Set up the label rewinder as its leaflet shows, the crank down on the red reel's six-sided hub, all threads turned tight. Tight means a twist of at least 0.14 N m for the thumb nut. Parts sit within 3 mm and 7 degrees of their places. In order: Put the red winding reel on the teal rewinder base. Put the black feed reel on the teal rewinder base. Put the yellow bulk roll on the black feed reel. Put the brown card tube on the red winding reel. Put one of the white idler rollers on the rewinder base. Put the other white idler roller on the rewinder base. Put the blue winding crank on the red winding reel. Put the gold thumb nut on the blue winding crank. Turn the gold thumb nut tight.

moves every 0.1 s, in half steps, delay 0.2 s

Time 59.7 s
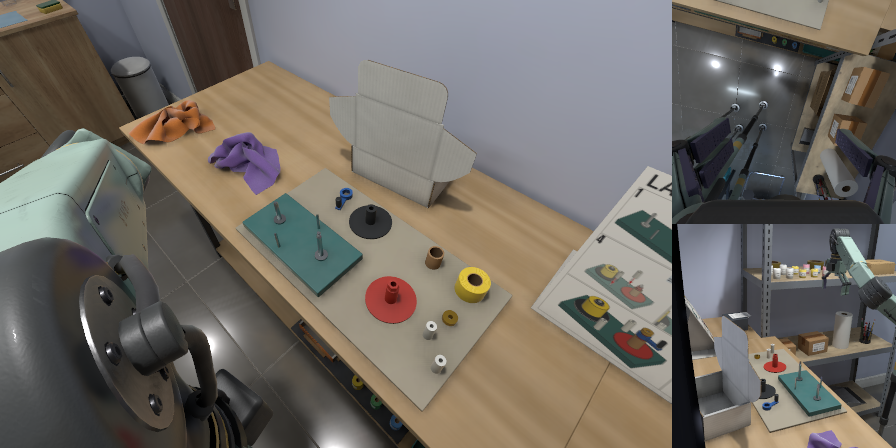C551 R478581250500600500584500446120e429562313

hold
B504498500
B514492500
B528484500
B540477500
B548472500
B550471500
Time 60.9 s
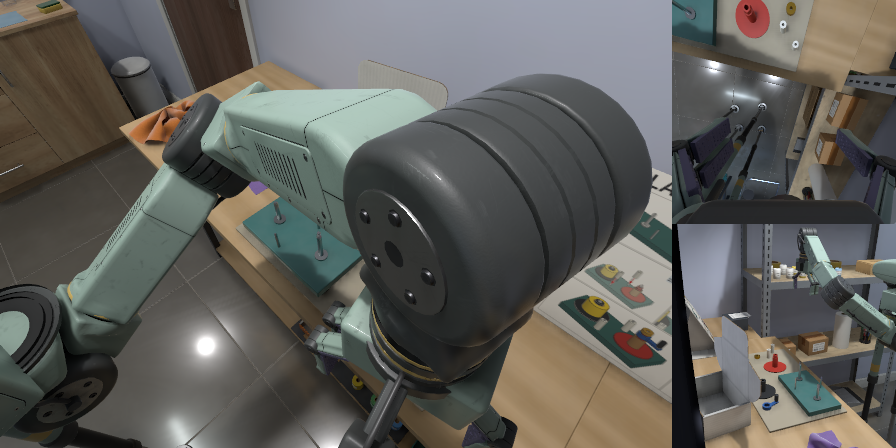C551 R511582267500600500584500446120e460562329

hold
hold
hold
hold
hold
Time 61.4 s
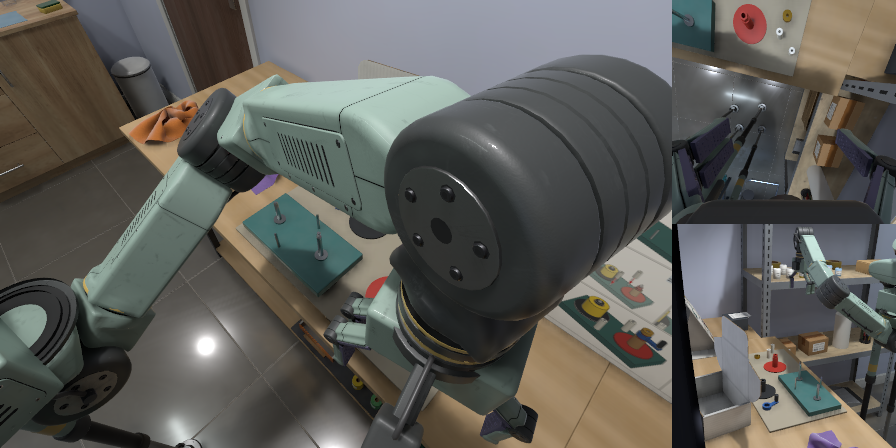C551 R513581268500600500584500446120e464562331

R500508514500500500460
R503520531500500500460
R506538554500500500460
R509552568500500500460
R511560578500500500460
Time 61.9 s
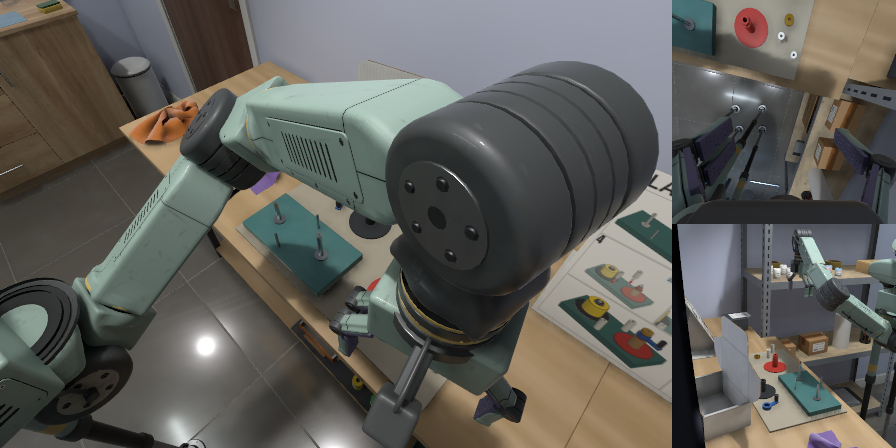C551 R514584273500600500584500446113e464564334

R509564582500500500460
R509568585500500500460
R509568585500500500465e452524549
R509568585e450516543
R509566585
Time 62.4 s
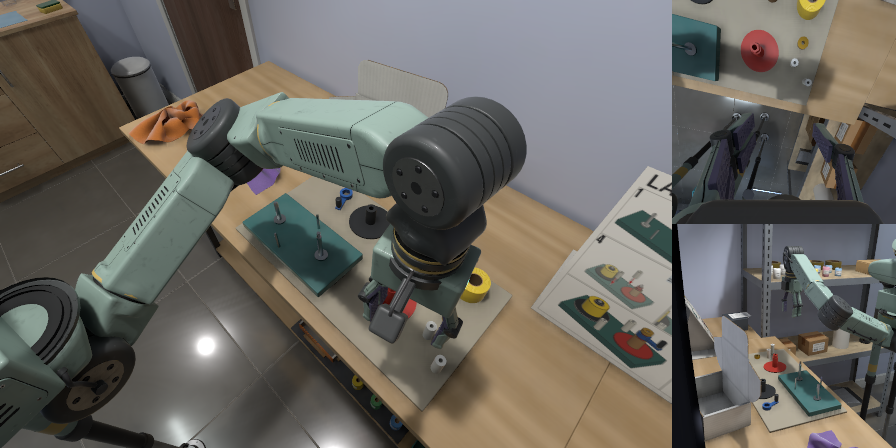C551 R517601294500600500584500446068e457576349

R511568586
R509568585e458520532
R509566576e459510524
R508560566
R506554548
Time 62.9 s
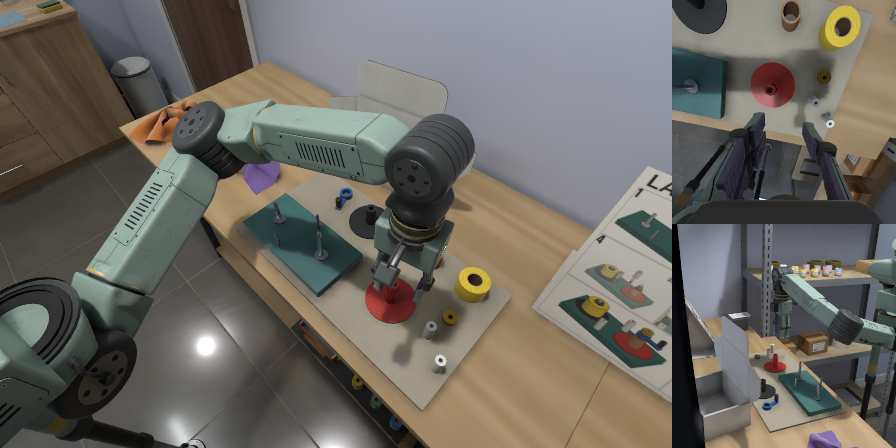C551 R519619316500600500584500446047e446583359

R502540527
R500522508
R501508501
hold
hold
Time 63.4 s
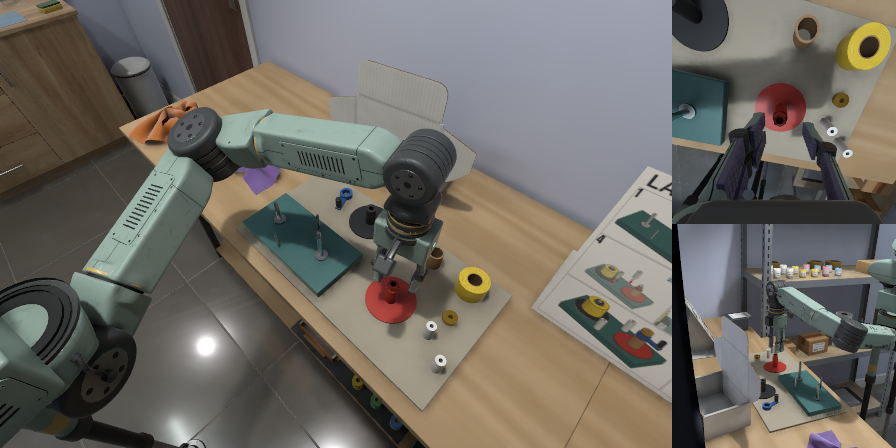C551 R521629324500600500584500446047e441588363

R500500500
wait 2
R496516504
R492536509
R493552507
R497558503
R500550500
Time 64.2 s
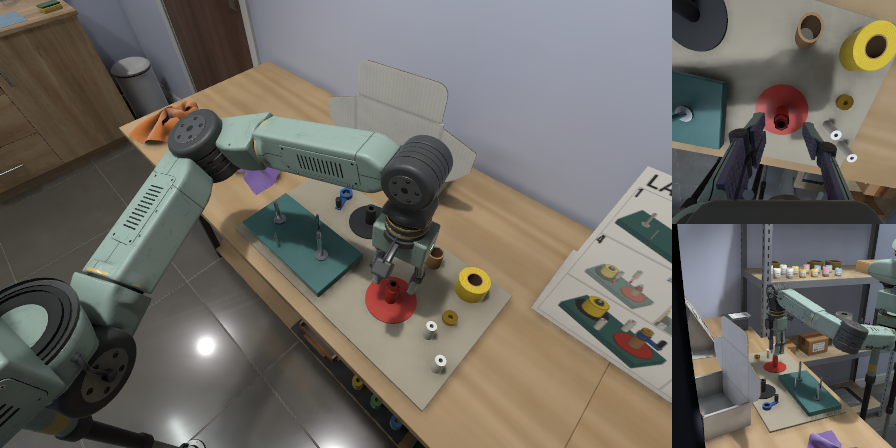C551 R520633325500600500584500446047e440589364

R500538500500500500460
R500520500500500500460
R500510500500500500460
R500502500500500500460
R500500500500500500463
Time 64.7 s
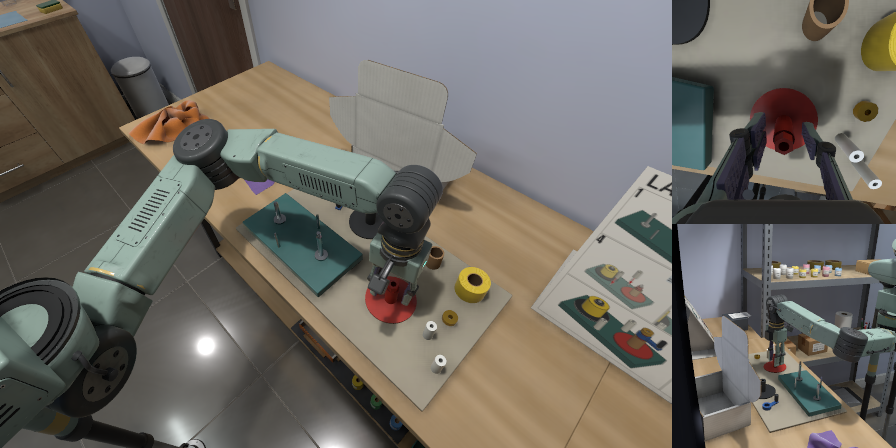C551 R519644326500600500584500446043e439595366

hold
hold
hold
hold
R500482500
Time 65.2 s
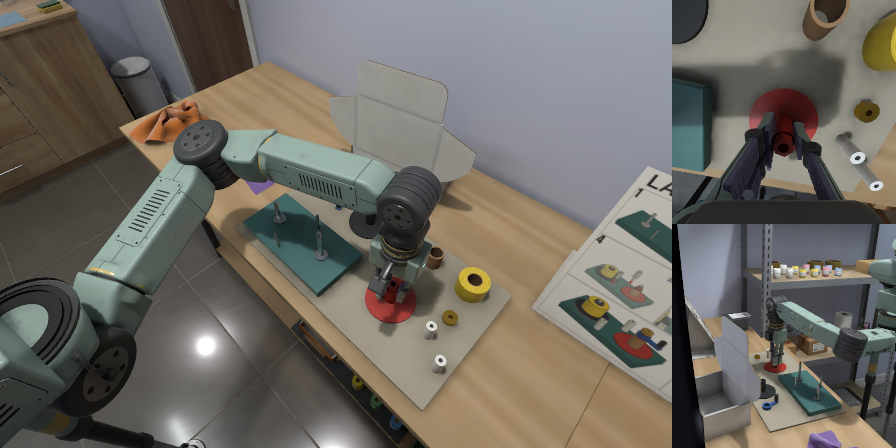C551 R519644326500600500584500446022e439595366

R500460500
R499432499
R497416500
R483408511500502500500
R465416524500504500500
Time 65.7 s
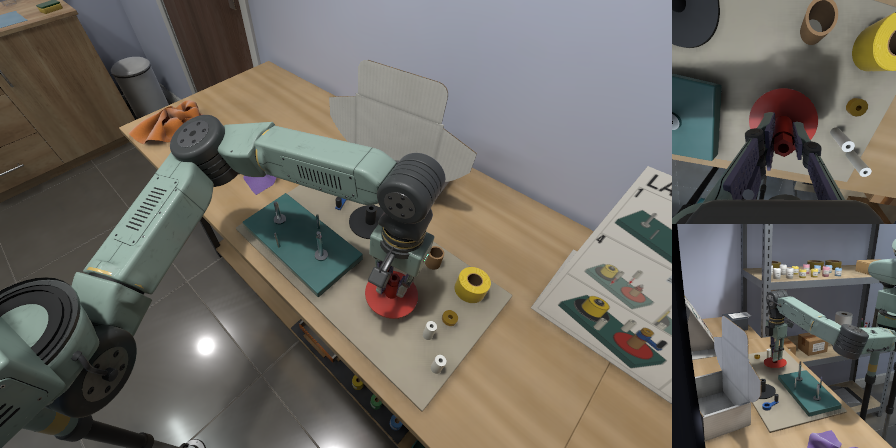C551 R519637326500600500584500446022e439591365

R441434540500512500500
R424454552501520501500e418476515
R412464559500524503500e401472512
R410470560499524501500e403486511
R413476558499522501500e404490507
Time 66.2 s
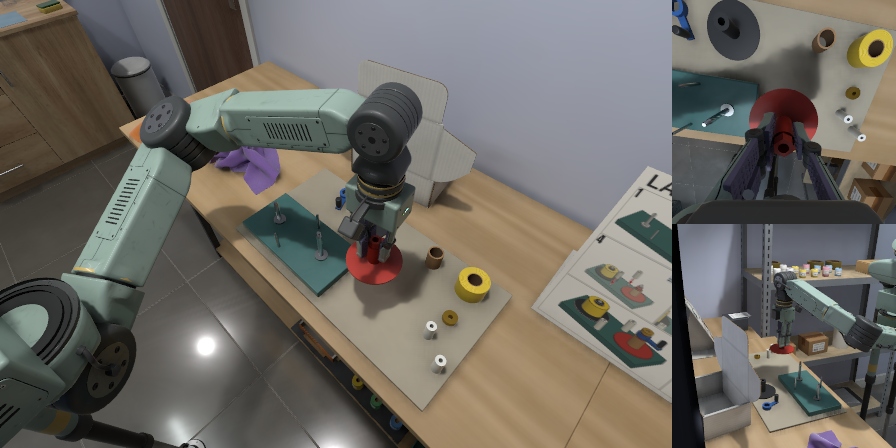C551 R508617333501600500579499439022e428583366

R417482556501520501500e407484498
R438496540501514501500e431492497
R464512526
R486514511
hold
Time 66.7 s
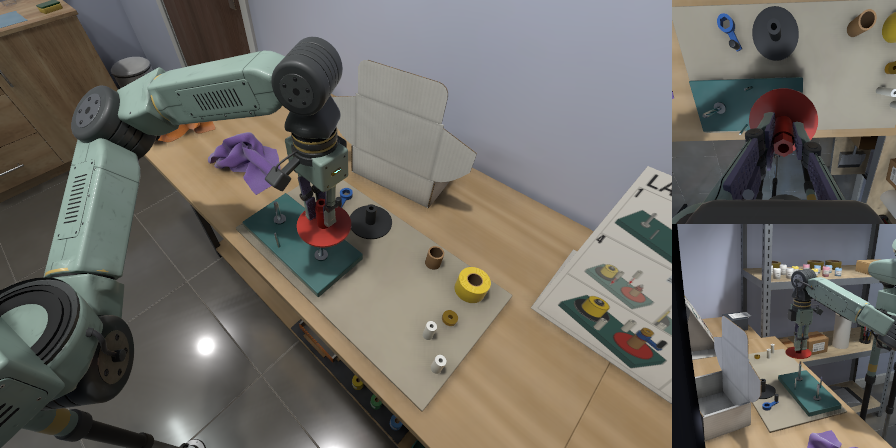C551 R487612347501600500567499426022e403580367

hold
R500502500
hold
hold
hold
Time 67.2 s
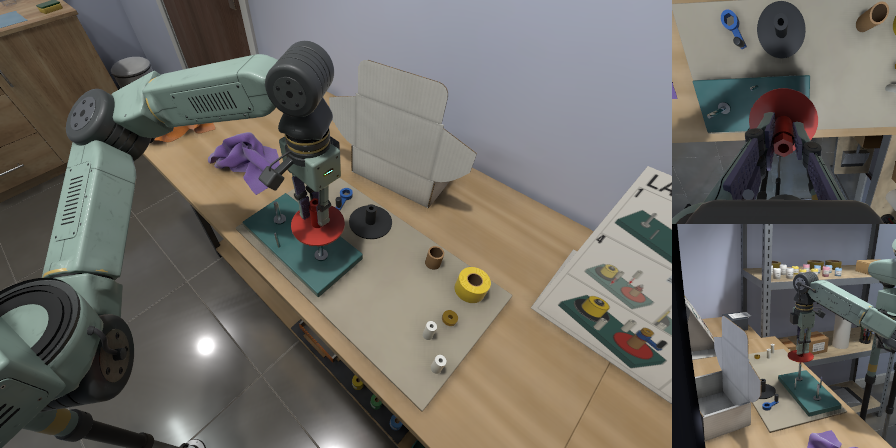C551 R485614349500600500567500425022e401581368

R501512499
R501526499
R500526500
R500520500
R500512500
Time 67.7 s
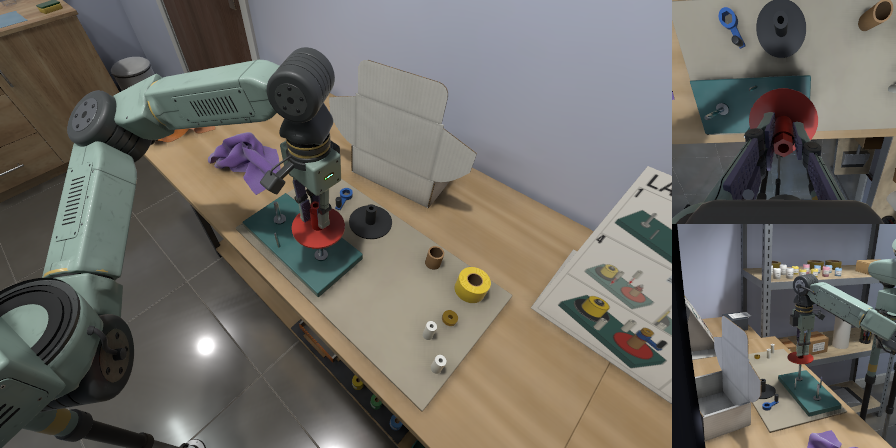C551 R485616349500600500567500425022e401582368

R500510500
R500510500
R500510500
R500514500
R500520500
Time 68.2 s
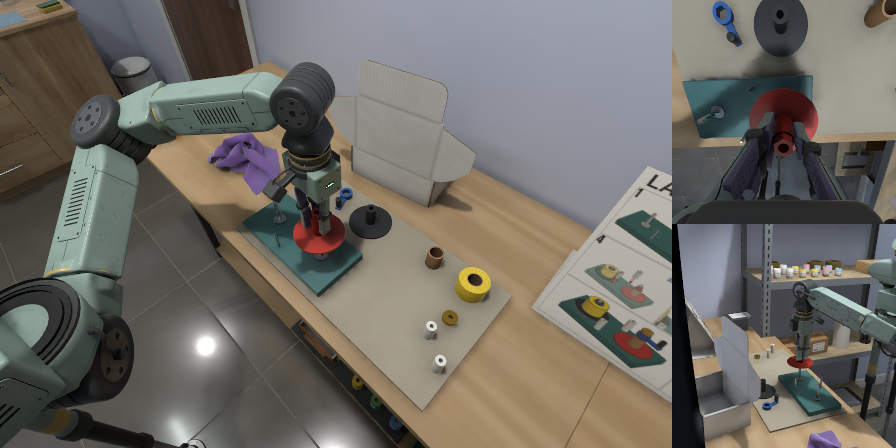C551 R485620349500600500567500425022e401584369

R500528500
R501534501
R501536501
R501538501
R501536501
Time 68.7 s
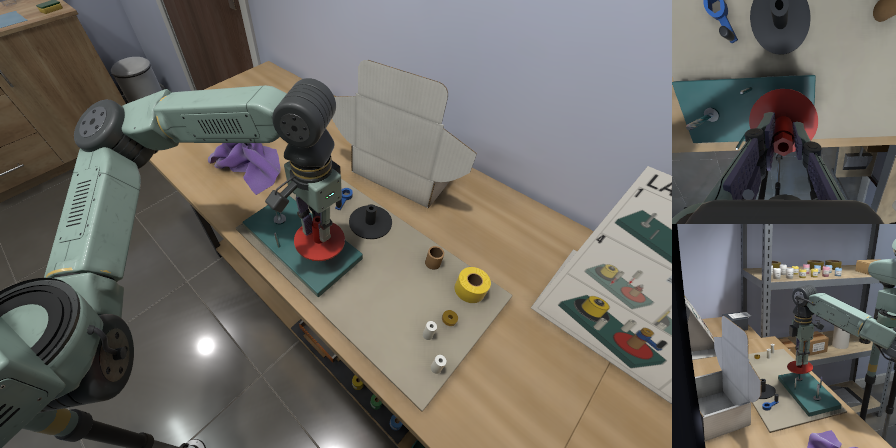C551 R485626349500600500567500425022e400587370

R501534501
R501530501
R503526503
R501520501
R501512501
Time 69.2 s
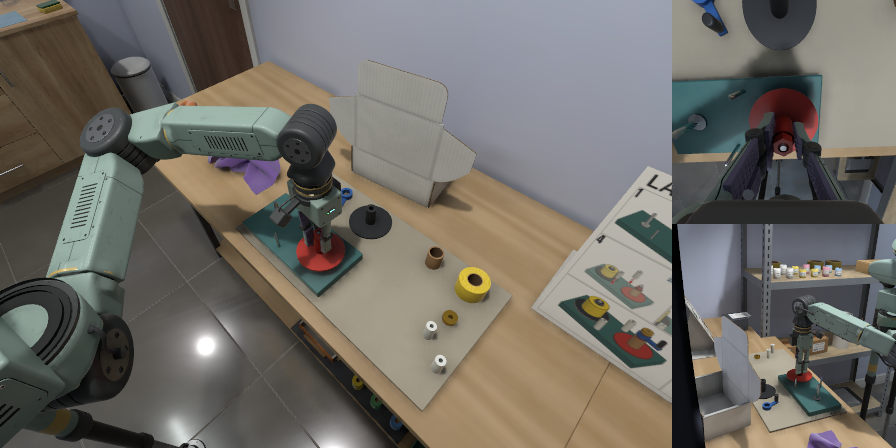C551 R485635348500600500567500425022e399592371

hold
hold
R501502501500500500515
hold
hold
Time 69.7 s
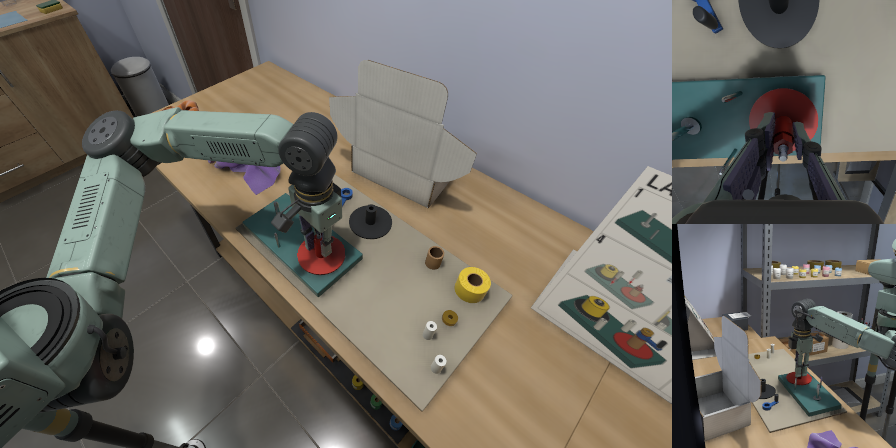C551 R485638348500600500567500425022e399593371

hold
hold
hold
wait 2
R506484506
R514468514500500500511
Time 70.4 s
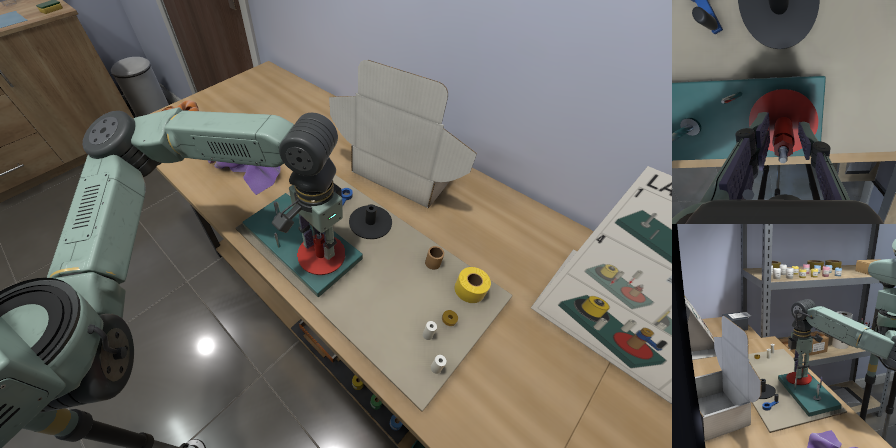C551 R485638349500600500567500425037e399593371

R536460535
R557468556
R573482571
R577492576
R580500575
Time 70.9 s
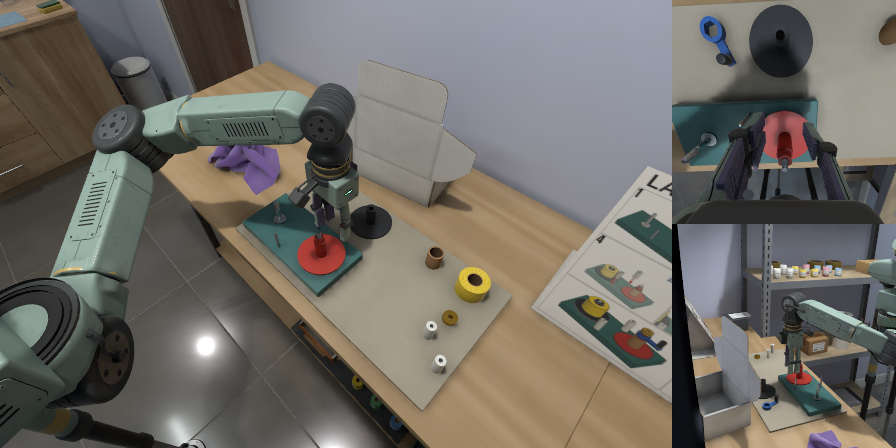C551 R494631357500600499567500425048e406590371

R573506569
R553516552
R531522531
R514518514
hold
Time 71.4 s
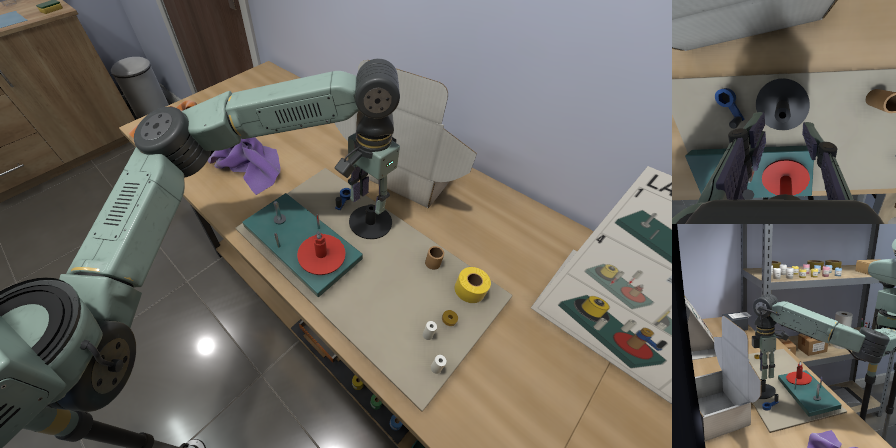C551 R512632374499600499567500425048e423591369

hold
hold
R500502500
hold
hold
